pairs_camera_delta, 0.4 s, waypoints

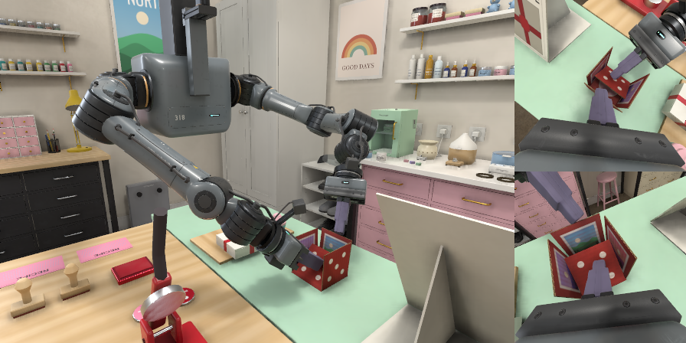R 130 203 661, 75 50 42, 35 23 -91, 0. L 194 134 698, -24 91 -35, -91 -9 40, 0. Base. Camera 407, -2 -97 -25

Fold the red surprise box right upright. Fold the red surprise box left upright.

R: position x=-6 y=+18 z=+6 rotation rx=+1.3 ry=-0.5 rz=-3.0 | L: position x=-2 y=+4 z=+2 rotation rx=+0.3 ry=+0.1 rz=-0.1
